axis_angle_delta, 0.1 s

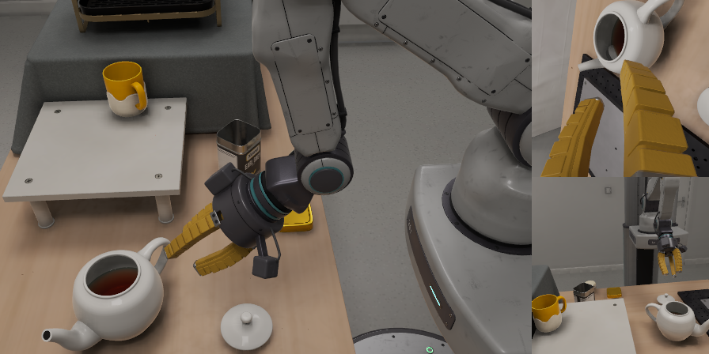R 485 -19 192, 73 -3 -68, -59 -53 -61, 38. Camera 411 443 753, -6 -73 -68, -100 7 1

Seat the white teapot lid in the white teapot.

position: -1.6 0.4 -3.5; rotation: 0.76 0.13 -0.64 9.3; gripper: 3.7
